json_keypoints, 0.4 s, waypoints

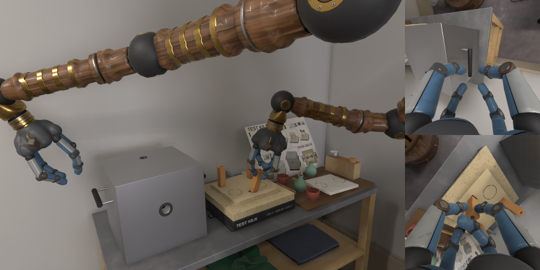R 604 -46 178, 22 18 -96, 97 -6 21, 0, tips 0 -27 179, 20 0 179, 0 -24 132, -20 0 180. L 718 604 299, 0 -46 -89, -71 63 -32, 47, tips 0 34 179, 34 0 178, 0 -34 178, -34 0 178. Base. Camera -170 613 600, 85 -46 -26, -49 -87 -5
{"right": {"points": [577.1, -67.4, 292.4, 594.1, -45.0, 175.4, 613.6, -46.3, 179.7], "thumb": [0.0, -27.2, 179.3], "index": [20.0, -0.1, 179.3], "middle": [0.0, -23.7, 132.5], "ring": [-20.1, -0.5, 179.5]}, "left": {"points": [717.5, 658.4, 406.0, 693.6, 624.7, 288.3, 741.6, 582.5, 310.0], "thumb": [0.0, 33.5, 178.8], "index": [33.5, 0.0, 178.4], "middle": [0.0, -33.5, 178.4], "ring": [-33.5, 0.0, 178.4]}, "base": [0.0, 0.0, 0.000]}

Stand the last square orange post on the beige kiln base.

{"right": {"points": [593.1, -51.4, 293.0, 601.1, -38.1, 173.6, 620.9, -39.0, 176.5], "index": [11.1, -0.2, 175.1], "middle": [0.0, -23.5, 133.1], "ring": [-10.8, -0.2, 175.2]}, "left": {"points": [718.1, 658.6, 405.5, 694.0, 625.3, 287.8, 742.4, 582.8, 309.5], "index": [33.7, 0.0, 178.4], "middle": [0.0, -33.7, 178.4], "ring": [-33.7, 0.0, 178.4]}, "base": [-0.1, 0.0, 0.000]}
